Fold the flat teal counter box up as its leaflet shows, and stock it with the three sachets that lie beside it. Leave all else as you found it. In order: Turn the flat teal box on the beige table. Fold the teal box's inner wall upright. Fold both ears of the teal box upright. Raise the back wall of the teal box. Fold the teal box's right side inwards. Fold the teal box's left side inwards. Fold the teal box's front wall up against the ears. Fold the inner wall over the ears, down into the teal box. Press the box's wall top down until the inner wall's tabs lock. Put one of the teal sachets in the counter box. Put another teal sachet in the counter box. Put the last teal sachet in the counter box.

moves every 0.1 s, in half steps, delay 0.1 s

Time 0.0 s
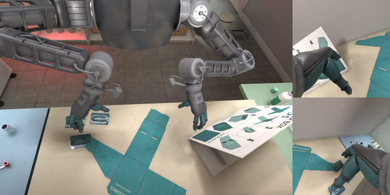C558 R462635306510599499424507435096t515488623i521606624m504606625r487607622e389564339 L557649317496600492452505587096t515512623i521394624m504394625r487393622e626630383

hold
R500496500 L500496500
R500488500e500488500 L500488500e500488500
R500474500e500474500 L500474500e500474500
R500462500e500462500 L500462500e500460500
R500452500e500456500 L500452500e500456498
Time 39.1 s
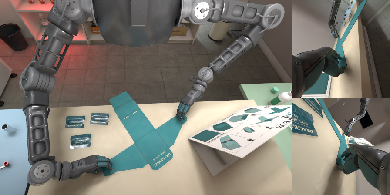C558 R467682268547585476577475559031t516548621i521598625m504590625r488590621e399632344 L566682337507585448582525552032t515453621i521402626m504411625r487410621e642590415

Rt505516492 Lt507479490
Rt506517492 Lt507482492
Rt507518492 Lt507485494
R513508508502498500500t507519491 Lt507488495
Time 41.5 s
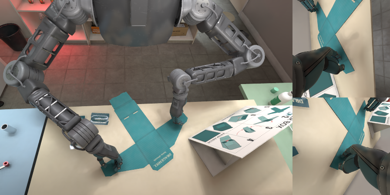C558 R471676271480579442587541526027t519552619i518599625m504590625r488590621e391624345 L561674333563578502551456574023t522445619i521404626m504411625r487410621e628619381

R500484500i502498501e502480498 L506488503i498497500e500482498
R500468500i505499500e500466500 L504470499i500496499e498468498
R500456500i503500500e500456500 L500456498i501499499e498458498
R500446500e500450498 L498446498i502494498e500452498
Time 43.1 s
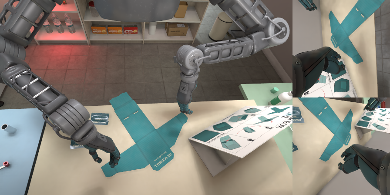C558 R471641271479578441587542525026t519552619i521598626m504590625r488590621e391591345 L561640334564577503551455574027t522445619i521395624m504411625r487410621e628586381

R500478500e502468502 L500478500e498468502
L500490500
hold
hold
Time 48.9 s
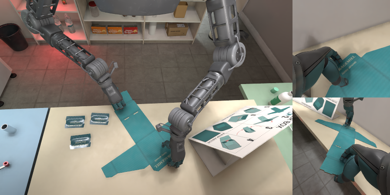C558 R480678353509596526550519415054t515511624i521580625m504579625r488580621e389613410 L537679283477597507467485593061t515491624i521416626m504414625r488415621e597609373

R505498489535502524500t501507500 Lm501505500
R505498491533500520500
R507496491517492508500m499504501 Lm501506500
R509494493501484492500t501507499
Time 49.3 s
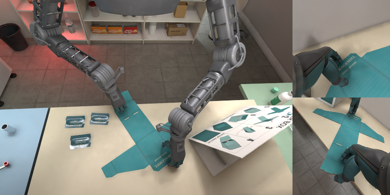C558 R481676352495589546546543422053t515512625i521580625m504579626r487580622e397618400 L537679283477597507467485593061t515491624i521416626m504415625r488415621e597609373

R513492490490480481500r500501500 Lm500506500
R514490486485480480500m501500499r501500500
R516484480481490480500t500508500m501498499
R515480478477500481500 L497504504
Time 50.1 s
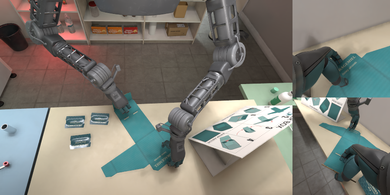C558 R485672347507595531561520423049t515517624i521580625m504581625r488581622e392615402 L537679283477597507467485593060t515491624i521416626m504417626r488415621e597609373

R502502498498500498500t500496500i500505500m500505500r500505500 Lm500504499
R510496487487502492500t500481500i500516500m500516500r500516500 L500504502
R521488473478506485500t500479500i500515500
R524484467473508481500t500483499r500509499 Lm500503500
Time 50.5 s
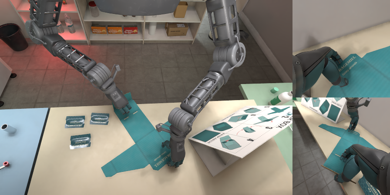C558 R487671344513596523560511421080t515499625i521594626m504594626r488595622e392615404 L537679283477597507467485593059t515491624i521416626m504418625r488415621e597609373

R525488462476506483500t500491499 L500502502m500502500
R524496465478506485500i500501500
R524504465482506488500t501501500 Lm501501500
R522514469487504492500t501505501
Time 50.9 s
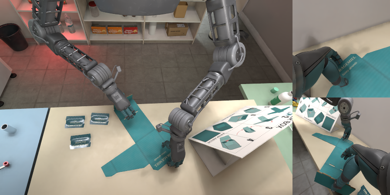C558 R493670336524597507556492418094t515487623i521597625m504596625r488597621e395617407 L537679283477597507467485593059t515491624i521416626m504418625r488415621e597609373

R521522471491502493500t501507501 Lm501500500
R517534476498500498500t501509502
R512540482504500501500t501509502 Lm499500500
R509538489509498505500t500509502 Lm499500501
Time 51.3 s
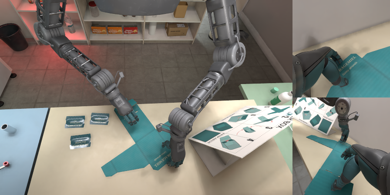C558 R496676331526596505556490418089t516493624i521597625m504596625r488597621e399620404 L537679283477597508467485593059t515491624i521416626m505417625r488415621e597609373

R505528495509496507500t500508501 Lm499499501
R504516498t500507501
R500508500502500502500t499507501
Lm500498500
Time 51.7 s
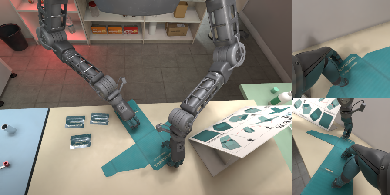C558 R497679330523597510557495418086t516496624i521597625m504596625r488597621e401621400 L537679283477597507467485593059t515491624i521416626m504417625r487415621e597609373

Rt499506501
R497502504t499506501
R487494522498500498500 Lm500498501
R471482544496502497500
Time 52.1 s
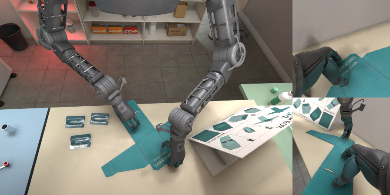C558 R496678332523597510557495418080t515501625i521597625m504596625r488597621e400620401 L537679283477597508467485593059t515491624i521416626m504417625r488415621e597609373

R463478557491502495500t499502500 Lm500497501
R461482555489502493500t499499500
R467498544487504492500t499498499
R473514538485504490500t499497499 Lm500497501
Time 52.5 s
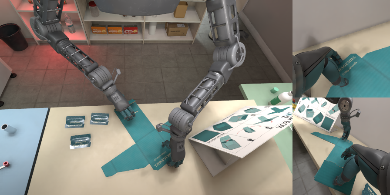C558 R489675341527596503555487417081t515501625i521597625m504596625r488597621e392614413 L537679283477597508467485593060t515491624i521416626m504416625r488415621e597609373

R483524524487504490500t500496499
R493524509489504491500
R505516491496502497500t501498500 Lm500497501
R514510484504498503500
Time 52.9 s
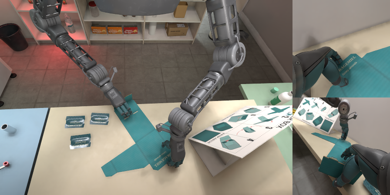C558 R488680343532595496552478417085t515497624i521597625m504596625r488597621e392613420 L537679283477597508467485593060t515491624i521416626m504416625r488415621e597609373

R514508480513496510500 L499504504
R508510487520494514500 L495504509
R503508496515496510500 L492504513m500497501
L490504515
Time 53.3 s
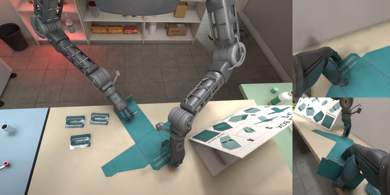C558 R490681341526596505556490418087t516494624i521597625m505595625r488597621e393615411 L536678284477597507467485593061t515491624i521416626m504413626r488415621e598609373

Rt499503501 L488504518
Rt499504501m499502501 L488504518m501503500
L490498513504500501500m501507500
Rt499505501 L489488511506502503500m501510500
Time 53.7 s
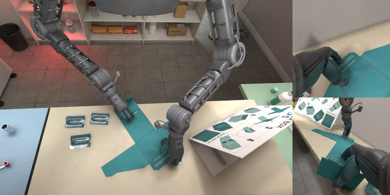C558 R490681341526596505556490418087t515494624i521597625m504595625r488597621e393615411 L535678286477597508466485593066t515491624i521416626m503405626r487415621e598610374

Rm499503501 L491472509506502503500m501513500
Rt499506501 L491454507506502503500m502516499
L489440511506502503500m502519498
Rt499507501m500504501 L484432516507502505500m502521498e519482492
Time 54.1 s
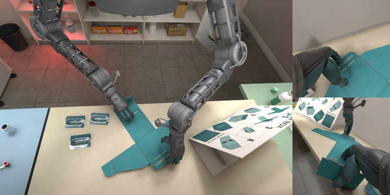C558 R490681341526596505556490418087t515494624i521597625m504595625r488597621e393615411 L535668287476597511467482593065t515491624i521416626m503405626r488415621e600608373

L479426525m502522497e519482492
Rt500508501m500505501 L479428527506502503500m502523497
L498456500m502522497
Rt500508501 L524494465m501520497
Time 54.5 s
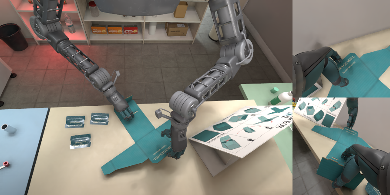C558 R489681341526596505556490418086t515496624i521597625m505597625r488597621e393615412 L534656288475596513468479592057t515491624i521416626m505422624r488415621e603604371

Rt499508501 L539536445m500514497
R502506500 L541560442m499500500
Rm499502501 L525584462m499489503
Rm499501501 L512590484496500501500m499487503
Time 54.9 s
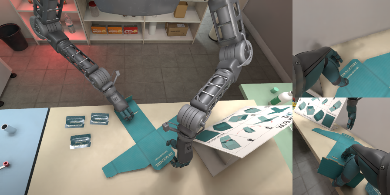C558 R489681341526597505556490418085t515498624i521597625m504599626r488597621e393615411 L540667279475596514468478592055t515491624i521416626m504425624r488415621e600605369

Rt500505501 L502564498496500499500m500490502
Rm499500500 L502526500
Rm499499500 Lm500498500
Rt499503500m499498500
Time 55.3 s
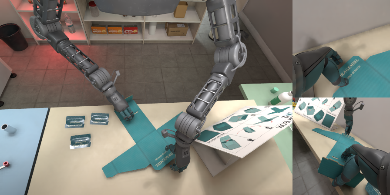C558 R490681341526596506556490418085t515498625i521597625m504599625r488597621e393615411 L540675279475596513468480593060t515491624i521416626m504416625r488415621e597607370

hold
Rm499498500
Rm499498500
Rm499497501 L502498498
hold
Rt500503501
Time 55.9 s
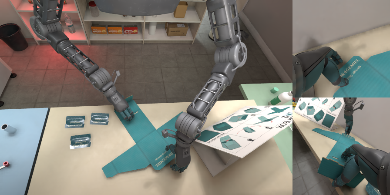C558 R490681341526596506556490418086t515497624i521597625m504598625r488597621e393615411 L540675279475596512468480593060t515491624i521416626m504416625r488415621e597607370

Rm500496500
hold
L497506506502500502500
L490514519506500503500e500500502
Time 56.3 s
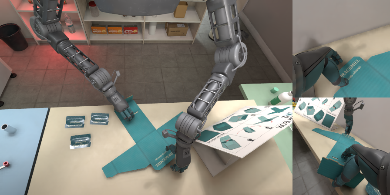C558 R490681341526596506556490418086t515497625i521597625m504598625r488597621e393615411 L540676279475596513468479592060t515491624i521416626m504416625r488415621e597607370

L487514524508500503500e502500502
Rm500496501 L490498519508500503500
L490470515506500503500
Rm500496501 L488440518505500505500
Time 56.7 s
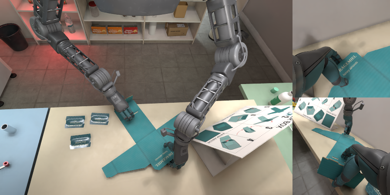C558 R490681341526597506556490418086t515497625i521597625m504597625r488597621e393616411 L538674283473594518468474591061t515491624i521415626m504416625r488415621e598607370

L487426524503500506500
Rt499504500 L486424530497498506500
Rm499496500 L481430539493496507500i499502500
L476436545491496507500
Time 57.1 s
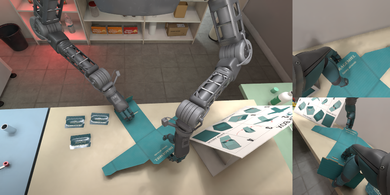C558 R490681341526596506556490418086t515496624i521597625m504597625r488597621e393615411 L534658290468593515468474591061t515491624i521415626m504416625r488415621e604605373

L472446548489496505500e521496524
Rm499496501 L466454549488496503500i500502499
L468464548490496501500
L469474544490496501500
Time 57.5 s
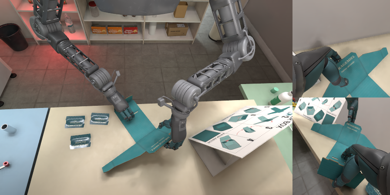C558 R490681341526596506556490418086t515497624i521597625m504597625r488597621e393615411 L527649300465594506466481592060t515491624i521416625m504416625r488415621e607605378

L488490520494496499500
L513514478501500496500
L533536445505504493500
Rm500495500 L540552434505504493500i500501501
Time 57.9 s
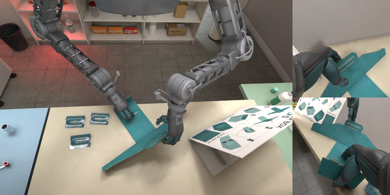C558 R490681341526596506556490418086t515496624i521597625m504597625r488597621e393615411 L531653295468595507466482592060t515491624i521416625m504416625r488415621e606606377

L539562439505504491500
Rt500505501 L537568441501502490500i500500501
L528554454499502490500i500499500e485498480
Rm499496501 L521524471497500494500
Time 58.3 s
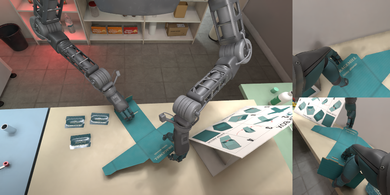C558 R490681341526596506556490418085t515497624i521597625m504597625r488597621e393615411 L537665284475596508466483593060t515491624i521416626m504416625r488415621e602606373

L510500485496500497500
L505496495
hold
hold
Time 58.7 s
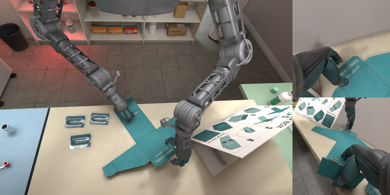C558 R490681341526596505556490418085t515497624i521597625m504596625r488597621e393615411 L538664283475597507466485593060t515491624i521416625m504416625r488415621e603605372

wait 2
Rm499497501
hold
Rm500498501
hold
Rt499504501
Rm499498500 L500500500
Rt499502501i500494500m500493500r500494500 L498498502
R497500506t499500500i500488500m500488500r500488500 L497478506
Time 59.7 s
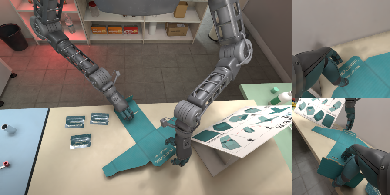C558 R490681341526596506556490418084t515497625i521595625m504596625r488595621e393615411 L538664283475597507466485593060t515491624i521416625m504416625r488415621e603605372

R492488513t500503500i500499500m500499500r500495500 L495458511
R488466518t500509501i500499501m500500499r500499500 L497454523496508497500
R488440518498496500500t500511500i500498500m500501499r500499500 L503466536493516493500
R490424515492484501500t500510500m500497500 L508484547491522489500
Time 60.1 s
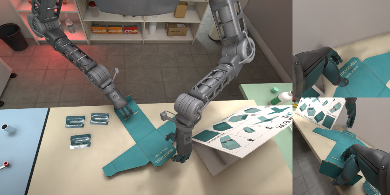C558 R488674344525597506556490418071t515505625i521589626m504591625r488589621e389612413 L538656287478597505470488595060t515491624i521416625m504416625r488415621e607603374

R493422505486472502500t500503499m500495501r500496500 L511494551488526487500
R491434479482466500500t500500499i500497499m500495500 L509500553488528487500
R488450455480466501500i500499500m500499500 L511500553488528487500
R485466433482466500500t500510500i500493500m500497500 L513500553488528485500e540478531
